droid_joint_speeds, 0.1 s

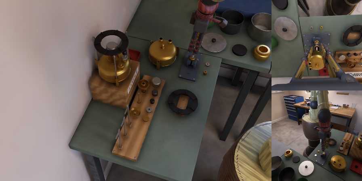R joints 24 16 31 88 5 42 -54, 578 -228 139, 7 4 -100, -43 90 0, 33. Torso joints 266. Camera 83 616 1162, 41 -40 -82, -71 -70 -2

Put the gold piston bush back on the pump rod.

[0.03, -0.17, -0.09, 0.05, -0.02, 0.21, 0.00, 0.78, 0.000]
